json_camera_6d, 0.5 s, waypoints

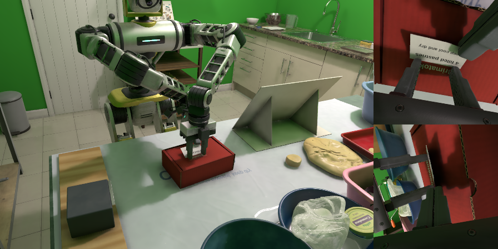R 36 62 952, 20 86 -47, -29 51 81, 0. L 34 97 907, -3 87 49, 87 -22 44, 44. Base. Camera 606, 3 -88 -48
{"right": {"position": [0.036, 0.062, 0.952], "rotation": [-0.936, 0.025, -0.352, -0.292, 0.509, 0.810], "gripper": 0.000}, "left": {"position": [0.034, 0.097, 0.907], "rotation": [-0.495, -0.434, 0.753, 0.869, -0.219, 0.445], "gripper": 0.044}, "base": [0.000, 0.000, 0.000]}

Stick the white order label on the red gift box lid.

{"right": {"position": [0.036, 0.062, 0.953], "rotation": [-0.935, 0.024, -0.353, -0.291, 0.514, 0.807], "gripper": 0.015}, "left": {"position": [0.034, 0.104, 0.911], "rotation": [-0.495, -0.433, 0.754, 0.869, -0.218, 0.445], "gripper": 0.044}, "base": [0.000, 0.000, 0.000]}
